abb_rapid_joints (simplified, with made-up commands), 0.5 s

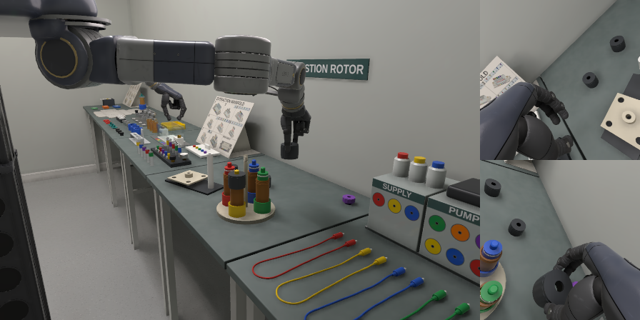R joints 37 87 -94 69 94 -49 -11, 628 -142 1004, 0 -1 -100, 76 65 0, 44, tips 15 18 124, 25 77 126, 6 77 125, -10 42 56, -22 42 51. L joints 91 92 -94 106 85 -49 9, 453 379 1032, 0 0 -100, -99 15 0, 23, tips 15 -28 124, 24 -66 125, 6 -66 125, -10 -40 66, -22 -39 60. Torso joints 633. Base. Camera 27 -891 1245, 48 83 -29, 87 -50 -1
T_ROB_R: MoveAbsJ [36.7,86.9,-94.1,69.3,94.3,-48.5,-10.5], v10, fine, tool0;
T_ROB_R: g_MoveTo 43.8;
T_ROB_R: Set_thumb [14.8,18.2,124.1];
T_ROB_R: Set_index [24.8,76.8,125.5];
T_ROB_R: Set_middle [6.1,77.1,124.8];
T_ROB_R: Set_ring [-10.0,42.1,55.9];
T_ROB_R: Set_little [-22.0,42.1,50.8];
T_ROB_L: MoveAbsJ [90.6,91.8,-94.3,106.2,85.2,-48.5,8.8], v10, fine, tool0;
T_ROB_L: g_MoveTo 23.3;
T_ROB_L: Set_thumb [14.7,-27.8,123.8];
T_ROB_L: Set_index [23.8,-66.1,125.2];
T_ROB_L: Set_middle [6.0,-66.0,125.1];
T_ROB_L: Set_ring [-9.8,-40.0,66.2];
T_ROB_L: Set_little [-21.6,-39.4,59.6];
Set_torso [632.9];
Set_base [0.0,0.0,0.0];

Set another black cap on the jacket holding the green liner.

T_ROB_R: MoveAbsJ [39.7,84.4,-91.2,77.3,100.7,-54.0,-27.8], v150, fine, tool0;
T_ROB_R: g_MoveTo 28.9;
T_ROB_R: Set_thumb [17.2,46.2,116.9];
T_ROB_R: Set_index [22.8,61.9,123.0];
T_ROB_R: Set_middle [6.0,63.8,121.4];
T_ROB_R: Set_ring [-10.5,41.6,56.6];
T_ROB_R: Set_little [-21.7,42.1,50.6];
T_ROB_L: MoveAbsJ [90.6,91.9,-94.1,106.2,85.4,-48.7,8.8], v10, fine, tool0;
T_ROB_L: g_MoveTo 22.9;
T_ROB_L: Set_thumb [14.8,-27.8,123.8];
T_ROB_L: Set_index [23.8,-65.4,125.2];
T_ROB_L: Set_middle [6.0,-66.1,125.1];
T_ROB_L: Set_ring [-9.9,-39.9,66.2];
T_ROB_L: Set_little [-21.4,-39.5,59.7];
Set_torso [631.6];
Set_base [0.1,0.1,0.0];
